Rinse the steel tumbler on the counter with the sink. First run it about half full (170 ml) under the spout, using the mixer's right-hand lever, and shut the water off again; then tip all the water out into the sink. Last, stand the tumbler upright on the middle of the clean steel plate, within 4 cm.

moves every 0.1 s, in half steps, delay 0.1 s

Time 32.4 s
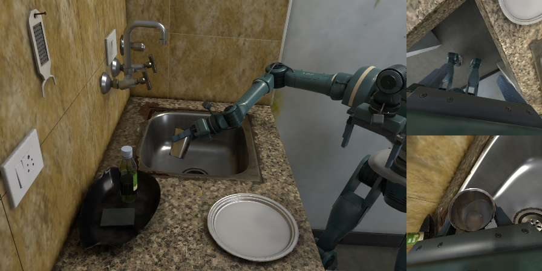C531 R489665515414552500539565565067e581620574 L618624446500600501430500571110e672581394

R500498500451532502500
R500498500450532500500
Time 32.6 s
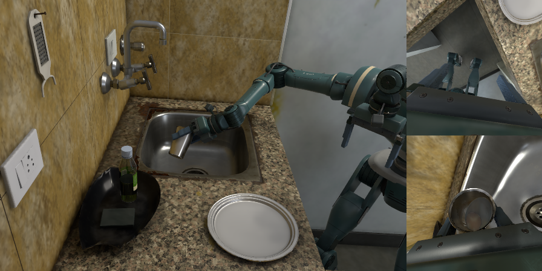C531 R489665515414551500544573552067e581620574 L618624446500600501430500571110e672581394

R502500499448530500500
R500500500449530502500
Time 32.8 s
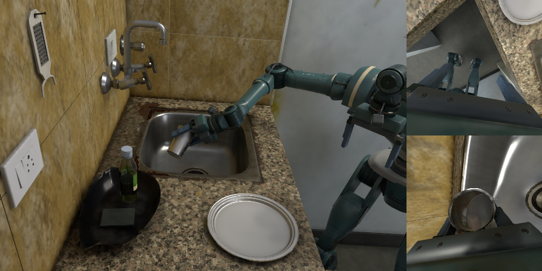C531 R489665515414552500550582527067e581621574 L618624446500600501430500571110e672581394

R500498500451530502500
R500498500450530500500
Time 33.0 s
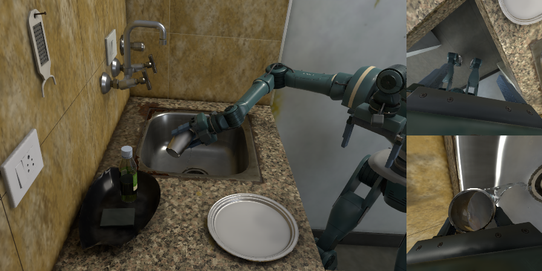C531 R489665515414551500551585512067e581621574 L618624446500600501430500571110e672581394

R500498500448532500500
R500500500442536500500
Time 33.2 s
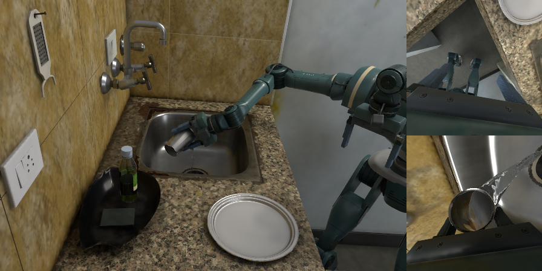C531 R489665515414551500551585485067e581621574 L618624446500600501430500571110e672581394

R502500499436540502500
R502500499428544502500
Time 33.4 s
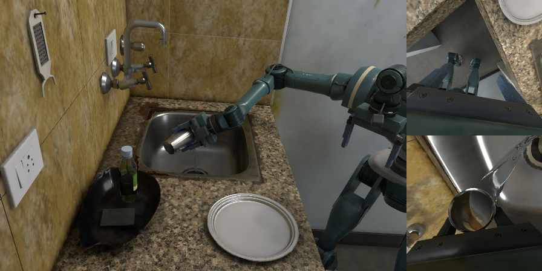C531 R489665515414551501547579460067e581622574 L618624446500600501430500571110e672581394

R502500499423546501500
R500500500423546499500
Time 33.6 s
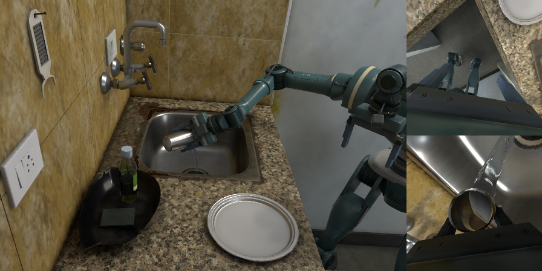C531 R489665515414551501538565434067e581622574 L618624446500600501430500571110e672581394

R500500500427544500500
R500500500444534501500
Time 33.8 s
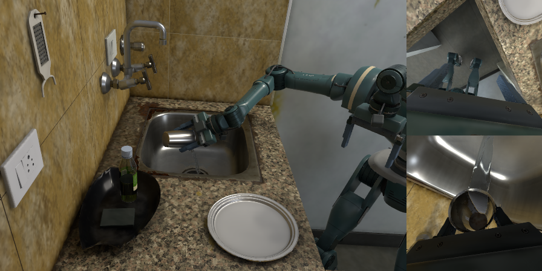C531 R489665515414552501525543413067e581623574 L618624446500600501430500571110e672581394

R500498500463522502500
R500498500482512501500
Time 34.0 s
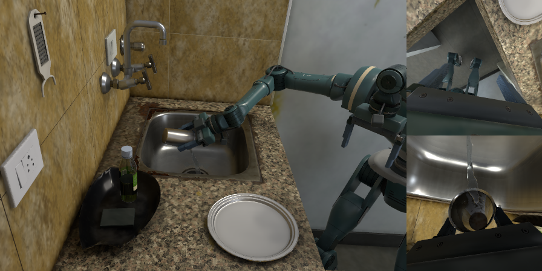C531 R489665515414551501515526405067e581623574 L618624446500600501430500571110e672581394

R500500500494504500500
hold
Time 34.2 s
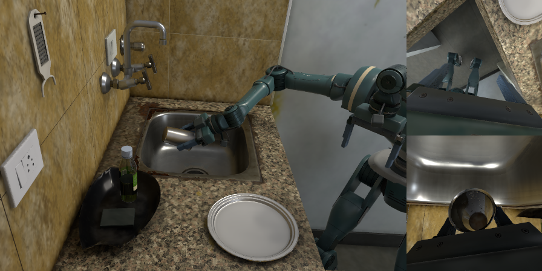C531 R489664515414551501512522403067e581623574 L618624446500600501430500571110e672581394

hold
R500498500513492501500
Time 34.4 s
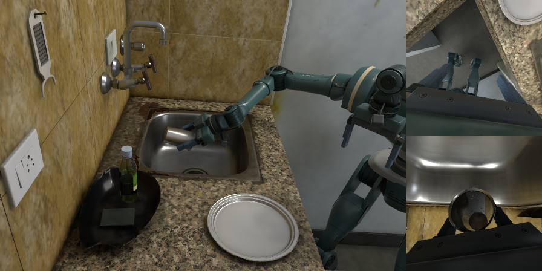C531 R489665515414551501512521403067e581623574 L618624446500600501430500571110e672581394

R502494499529482500500
R502490501551468498500
